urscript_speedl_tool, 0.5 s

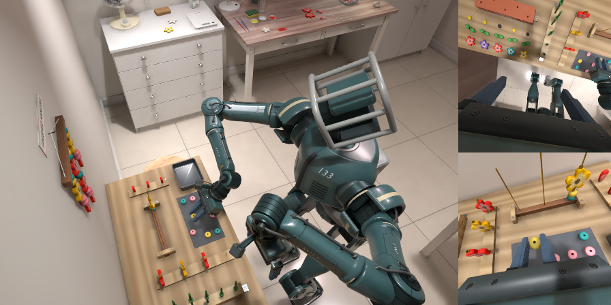R -127 1076 610, -65 71 -28, -39 1 92, 22. L 86 797 341, 0 100 0, -41 0 91, 110. Base. Camera 1165, 0 76 65, 100 0 0

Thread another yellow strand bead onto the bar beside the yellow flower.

speedl(in_tool([0.206, 0.038, -0.050, 0.00, 0.00, 0.00]), a=5) # right
rq_move(219) # right
speedl(in_tool([0.000, 0.000, 0.000, 0.00, 0.00, 0.00]), a=5) # left
rq_move(0) # left
set_base([0.000, 0.000, 0.000])
